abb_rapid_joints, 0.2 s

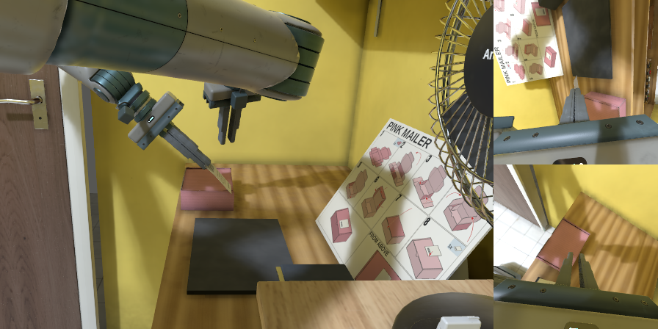R joints 81 3 -80 59 -104 66 -13, 793 121 181, 28 36 -89, 91 -40 12, 15. L joints 92 41 -116 113 -145 30 -29, 674 81 149, 53 -53 -66, -46 48 -75, 0. Torso joints 750. Base. Camera 63 -541 416, 74 60 -30, 64 -77 5
T_ROB_R: MoveAbsJ [80.8,3.2,-79.9,59.3,-104.4,65.9,-12.6], vmax, fine, tool0;
T_ROB_R: g_MoveTo 15.0;
T_ROB_L: MoveAbsJ [92.0,41.1,-116.4,112.8,-144.9,29.6,-29.3], vmax, fine, tool0;
T_ROB_L: g_MoveTo 0.3;
Set_torso [750.0];
Set_base [0.0,0.0,0.0];

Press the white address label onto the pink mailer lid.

T_ROB_R: MoveAbsJ [78.8,2.6,-80.4,57.2,-107.2,63.5,-3.4], vmax, fine, tool0;
T_ROB_L: MoveAbsJ [94.3,43.4,-120.9,105.8,-139.4,19.8,-36.3], vmax, fine, tool0;
T_ROB_L: g_MoveTo 0.0;
Set_base [-0.1,-0.1,0.0];
